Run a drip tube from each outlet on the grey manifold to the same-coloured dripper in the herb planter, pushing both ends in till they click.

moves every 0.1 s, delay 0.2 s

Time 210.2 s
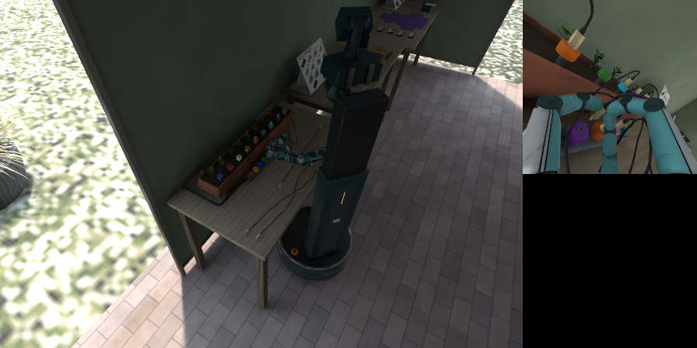C547 R513805609457499590588475541006t500481637i504502636m492505636e610767561

hold
hold
R502506499
R504512497499500501500
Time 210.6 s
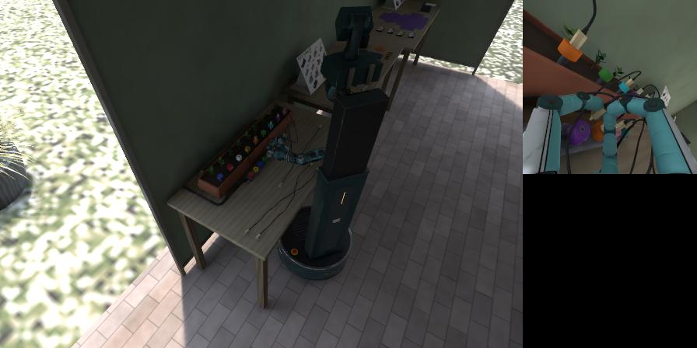C547 R513805609457499590587475542006t500481637i504502636m492505636e609767561

R503512498
R501508499
R500506500
R499506500
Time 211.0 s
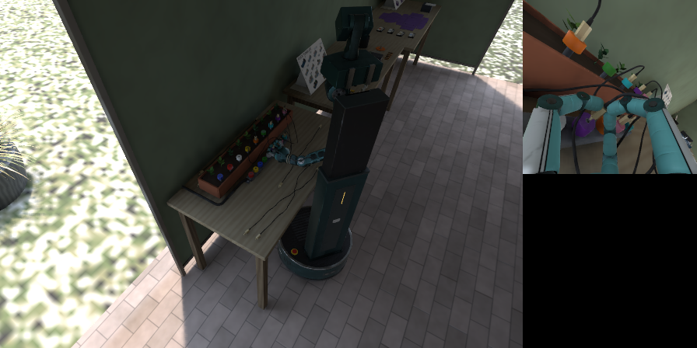C547 R514809608457499590588476542006t500481637i504502636m492505636e608767562

R500508500
R500509500
R501511500
R500512501
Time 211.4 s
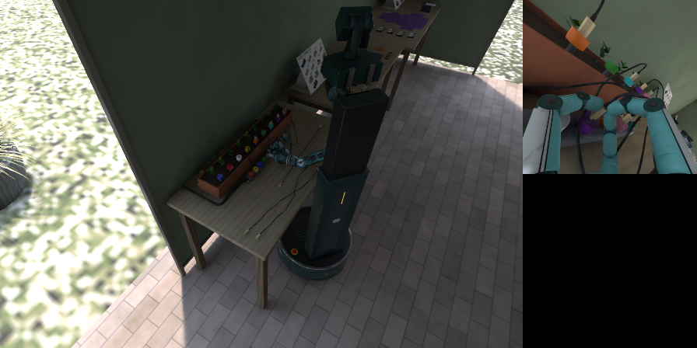C547 R514812608457498590588476542006t500481637i504502636m492505636e607768562

R500512501
R500512500
hold
R501509500i476486470m525486471
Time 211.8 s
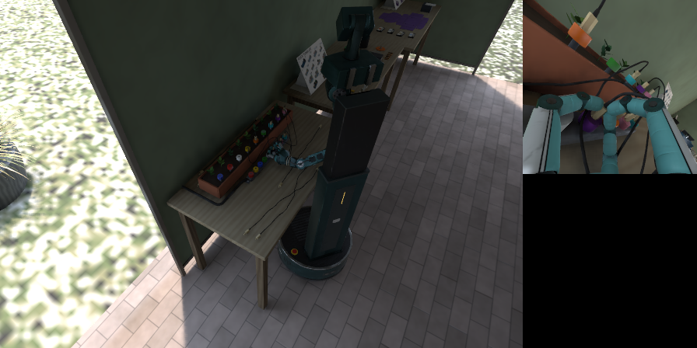C547 R514813608457498590588477542006t500481637i504503636m492505636e605768562

hold
hold
hold
R501505500
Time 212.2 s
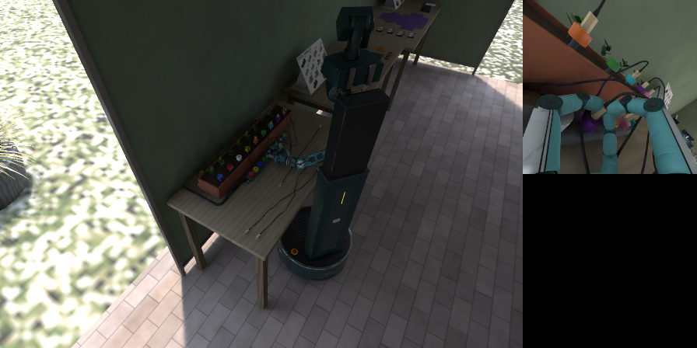C547 R514813608457498590588477542006t500481637i504503636m492505636e605768562

R501502500t500524482i476486471m524486472
R501501499t500521486i483490480m518489480
Rt500513494i496498493m507496493
R502500497t500500499i512507500m492505500
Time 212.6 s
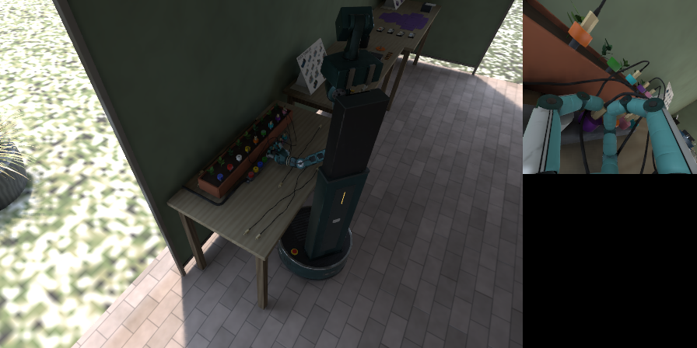C547 R514813608457499590588477542006t500481637i504502636m492505636e606768562

R503499496t500497499i516509500m488507500
R502498497i516509500m487508500
Rt500498498i510506501m492505501
Rt500499500i503502501m498501501
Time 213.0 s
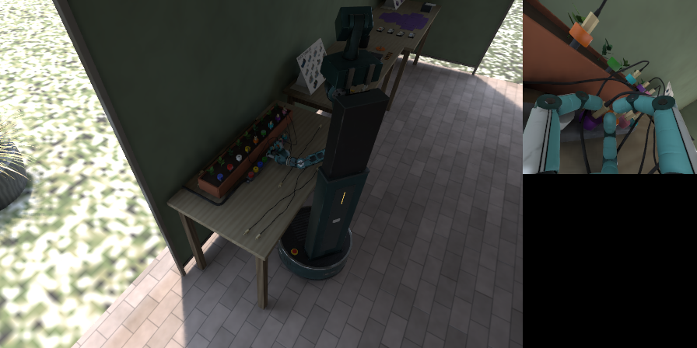C547 R514813607457499590588476542021t500479637i515509635m485509636e606768563

Ri499500501
Rt500501500
Rt500501500
hold
